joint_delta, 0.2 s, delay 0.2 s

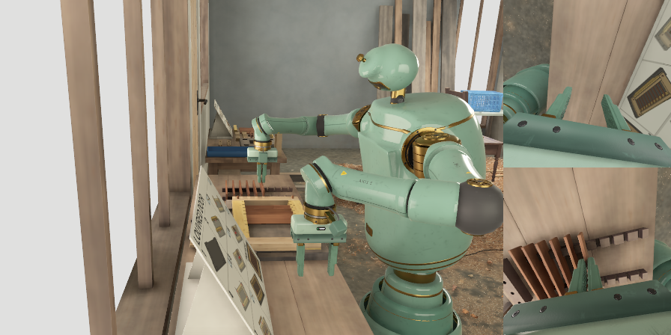R joints 61 72 -48 111 118 -117 -17, 457 -396 56, 1 0 -100, -100 0 -1, 5. L joints 93 81 -82 127 122 -108 -10, 399 362 84, 0 0 -100, 100 1 0, 56. Torso joints 229. Base. Camera 598 1220 553, -6 -96 -27, -100 6 2

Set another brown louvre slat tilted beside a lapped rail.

R591482453484651437733495 B500500500
